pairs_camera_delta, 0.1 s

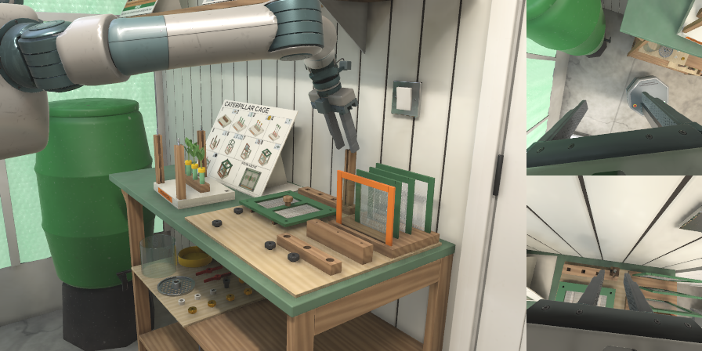R 227 -82 1260, 35 81 47, 56 22 -80, 45. L -771 -283 1470, 0 96 26, 86 14 -50, 128. Base. Camera 456, 0 -96 -26

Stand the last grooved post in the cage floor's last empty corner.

R: position x=+4 y=+8 z=+5 | L: position x=+0 y=+0 z=+0 | base forward=+0 left=+0 turn_left=+0.0
